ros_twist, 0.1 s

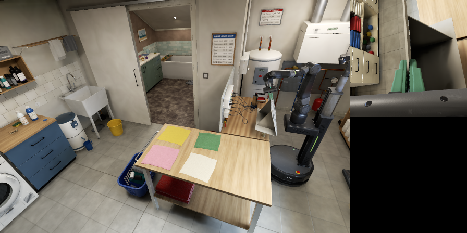R 397 270 375, -25 65 -72, 94 -2 -34, 3. Base. Camera 601 1948 1252, 37 -74 -56, -92 -39 -9

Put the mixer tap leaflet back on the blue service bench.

twist: {linear: {x: -0.012, y: -0.273, z: -0.007}, angular: {x: 0.00, y: 0.00, z: 0.00}}
gripper: {position: 0.000}
cmd_vel: {linear: {x: 0.000, y: 0.000}, angular: {z: 0.00}}
